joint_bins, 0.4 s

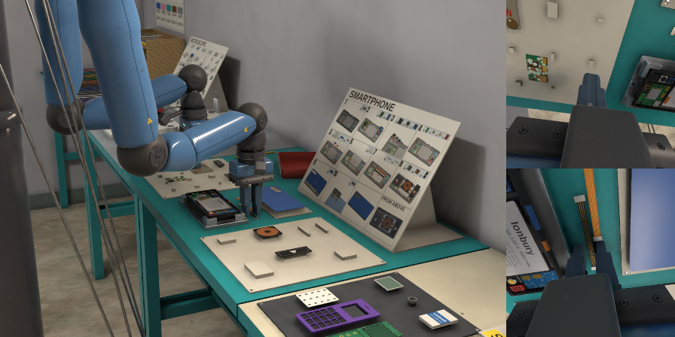R joints -25 5 93 0 -98 -66, 431 -55 9, 0 0 -100, 100 0 0, 17. L joints -9 -9 118 0 -110 9, 370 169 67, 0 0 -100, -1 -100 0, 0. Torso joints 702. Base. Camera -170 -1396 585, 39 87 -31, 91 -41 0

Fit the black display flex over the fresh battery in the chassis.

128 127 129 128 128 123 37 128 128 128 128 128 128 1 128 128 128 128
